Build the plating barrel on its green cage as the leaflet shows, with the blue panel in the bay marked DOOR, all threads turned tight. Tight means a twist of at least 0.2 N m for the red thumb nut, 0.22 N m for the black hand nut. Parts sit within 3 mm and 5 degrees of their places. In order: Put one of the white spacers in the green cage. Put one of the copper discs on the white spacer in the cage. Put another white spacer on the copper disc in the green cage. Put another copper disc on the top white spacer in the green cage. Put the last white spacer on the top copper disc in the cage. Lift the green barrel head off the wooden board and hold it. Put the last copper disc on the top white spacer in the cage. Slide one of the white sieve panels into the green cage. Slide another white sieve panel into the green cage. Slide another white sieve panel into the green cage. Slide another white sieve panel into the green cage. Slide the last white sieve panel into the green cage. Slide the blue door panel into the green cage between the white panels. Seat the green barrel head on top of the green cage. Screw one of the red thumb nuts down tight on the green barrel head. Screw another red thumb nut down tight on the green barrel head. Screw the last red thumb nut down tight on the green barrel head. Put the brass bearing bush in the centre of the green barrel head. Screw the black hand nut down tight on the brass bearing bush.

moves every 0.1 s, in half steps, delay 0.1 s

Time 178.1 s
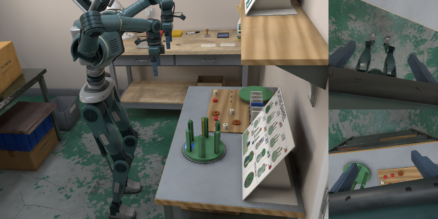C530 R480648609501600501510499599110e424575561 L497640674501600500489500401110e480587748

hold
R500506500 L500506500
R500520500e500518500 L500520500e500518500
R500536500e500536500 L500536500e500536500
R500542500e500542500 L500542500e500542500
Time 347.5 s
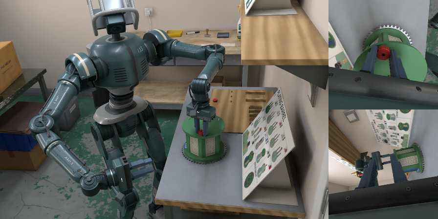C530 R475675467593500537500600500030e375650498 L524687524500600499421500561025e549630595

L502500499500508500500
L502500499500546500500
L502500499500586500500
L502500499500604500500
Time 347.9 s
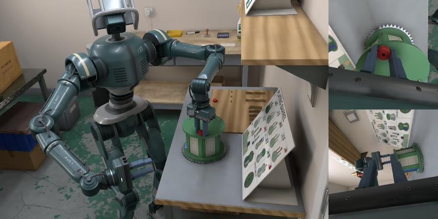C530 R475675467593500537500600500030e375650498 L524687524500600499438500578025e549630595

L502500499500608500500
L500500500500608500500
L500500500500610500500
L501500502500608500500
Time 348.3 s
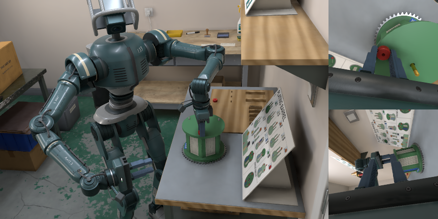C530 R475675467593500537500600500030e375650498 L524687523500600499505501600025e549630595

L501500502500608500500
L501500502500608500500
L501500502500608500500
L501500502500608500500
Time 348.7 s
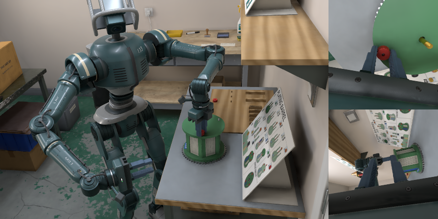C530 R475675467593500537500600500030e375650498 L524687523500600500576500565025e549631595

L501500502500608500500e503492501
L501500502498608501500
L503500501500608500500
L503500503500610500500
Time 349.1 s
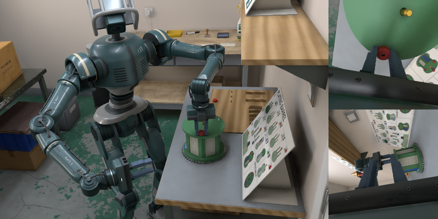C530 R475675467593500537500600500030e375650498 L524687523500600499599500488025e549630595

L503500503500608500500
L503500503500608500500
L503500503500608500500
L503500501500608500500
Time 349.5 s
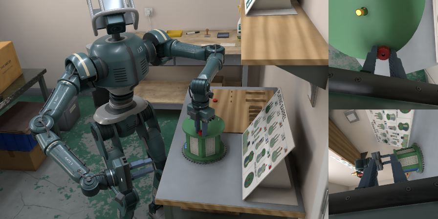C530 R475675467593500537500600500030e375650498 L524687523500600499550499413025e549630595

L504500500500608500500
L504500500500608500500
L504500500499606498500
L504500500499608498500
